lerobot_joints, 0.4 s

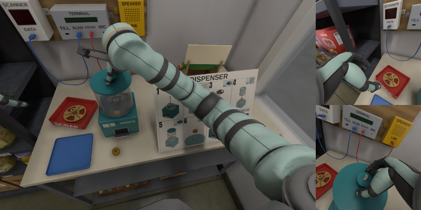R joints 68 22 -31 105 74 -132 133, 549 -12 271, 16 39 -91, 94 -35 1, 53, tips 12 6 104, 18 71 105, 4 72 105. L joints 54 73 -29 132 84 -111 154, 500 240 279, 40 -41 -82, -70 -71 1, 46, tips 13 -10 105, 18 -68 105, 3 -69 105. Torso joints 246. Base. Head -19 42. Camera 136 -26 569, 61 -24 -75, -32 -95 4
{"right_j1.pos": 67.7, "right_j2.pos": 22.1, "right_j3.pos": -31.3, "right_j4.pos": 105.4, "right_j5.pos": 74.5, "right_j6.pos": -131.7, "right_j7.pos": 133.0, "right_grip.pos": 65, "right_thumb_x.pos": 12.1, "right_thumb_y.pos": 6.5, "right_thumb_z.pos": 104.5, "right_index_x.pos": 18.0, "right_index_y.pos": 71.3, "right_index_z.pos": 105.5, "right_middle_x.pos": 4.1, "right_middle_y.pos": 72.2, "right_middle_z.pos": 105.0, "left_j1.pos": 54.1, "left_j2.pos": 72.5, "left_j3.pos": -29.0, "left_j4.pos": 132.0, "left_j5.pos": 84.1, "left_j6.pos": -111.2, "left_j7.pos": 154.3, "left_grip.pos": 57, "left_thumb_x.pos": 12.8, "left_thumb_y.pos": -9.8, "left_thumb_z.pos": 104.6, "left_index_x.pos": 18.1, "left_index_y.pos": -68.2, "left_index_z.pos": 105.5, "left_middle_x.pos": 3.2, "left_middle_y.pos": -68.7, "left_middle_z.pos": 104.9, "t1.pos": 246.0, "forward.pos": 0.0, "left.pos": 0.0, "turn_left.pos": 0.0, "pan.pos": -19.0, "tilt.pos": 42.0}

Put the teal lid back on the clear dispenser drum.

{"right_j1.pos": 67.9, "right_j2.pos": 22.1, "right_j3.pos": -31.2, "right_j4.pos": 105.5, "right_j5.pos": 74.9, "right_j6.pos": -132.0, "right_j7.pos": 133.2, "right_grip.pos": 74, "right_thumb_x.pos": 12.2, "right_thumb_y.pos": 4.6, "right_thumb_z.pos": 104.4, "right_index_x.pos": 17.9, "right_index_y.pos": 73.3, "right_index_z.pos": 105.4, "right_middle_x.pos": 3.2, "right_middle_y.pos": 79.4, "right_middle_z.pos": 105.0, "left_j1.pos": 54.2, "left_j2.pos": 72.5, "left_j3.pos": -29.0, "left_j4.pos": 132.0, "left_j5.pos": 84.1, "left_j6.pos": -111.2, "left_j7.pos": 154.3, "left_grip.pos": 57, "left_thumb_x.pos": 12.6, "left_thumb_y.pos": -9.6, "left_thumb_z.pos": 104.5, "left_index_x.pos": 18.1, "left_index_y.pos": -68.3, "left_index_z.pos": 105.4, "left_middle_x.pos": 3.3, "left_middle_y.pos": -68.7, "left_middle_z.pos": 104.8, "t1.pos": 245.9, "forward.pos": 0.0, "left.pos": 0.1, "turn_left.pos": 0.0, "pan.pos": -18.9, "tilt.pos": 42.0}
